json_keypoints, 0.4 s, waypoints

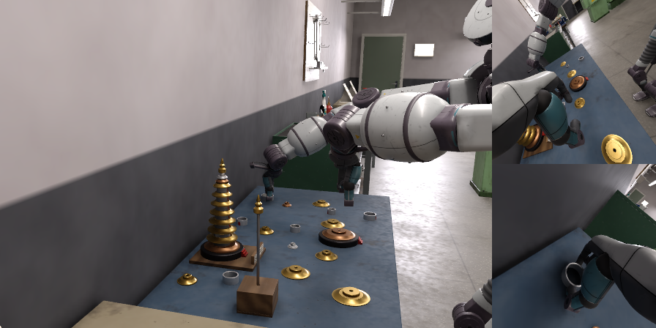R 896 -446 9, 1 -4 -100, 26 -96 4, 32, tips 23 21 139, 23 94 141, 9 54 90. L 506 308 244, 0 -3 -100, -11 99 -3, 28, tips 24 -24 133, 24 -92 135, 9 -54 93. Base. Camera 452 1531 603, 26 -94 -21, -96 -27 1
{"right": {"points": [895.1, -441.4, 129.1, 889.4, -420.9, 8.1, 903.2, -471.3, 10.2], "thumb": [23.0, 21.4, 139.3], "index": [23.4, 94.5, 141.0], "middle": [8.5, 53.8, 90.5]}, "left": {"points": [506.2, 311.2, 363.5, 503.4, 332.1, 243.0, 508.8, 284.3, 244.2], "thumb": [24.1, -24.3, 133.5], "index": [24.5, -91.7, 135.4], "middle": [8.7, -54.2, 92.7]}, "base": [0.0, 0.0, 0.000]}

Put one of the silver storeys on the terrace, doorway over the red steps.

{"right": {"points": [896.0, -442.1, 135.2, 891.3, -427.9, 14.7, 901.2, -463.9, 15.8], "thumb": [24.0, 29.4, 137.3], "index": [24.4, 86.5, 138.0], "middle": [8.5, 53.3, 84.1]}, "left": {"points": [506.5, 310.9, 363.3, 503.7, 331.9, 242.7, 509.0, 283.9, 243.9], "thumb": [24.1, -24.2, 133.5], "index": [24.2, -91.8, 135.5], "middle": [8.7, -54.2, 92.8]}, "base": [0.8, -0.1, 0.000]}
